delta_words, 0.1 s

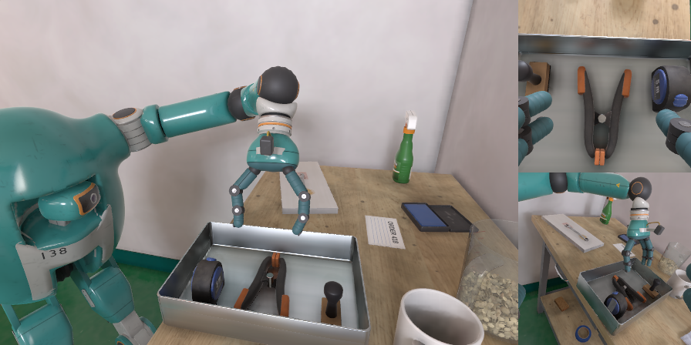R -361 75 335, 80 29 52, 59 -35 -73, 126, tips 0 -75 146, 12 74 147, -12 74 147. L 7 257 402, -11 88 -47, -97 1 24, 85, tips 0 51 146, 12 -51 147, -12 -51 147. Camera 400, -1 38 92, 100 3 0

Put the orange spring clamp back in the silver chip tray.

R right 0 L up 25 tipaway 0 open 1t500500500i500499500m500499500
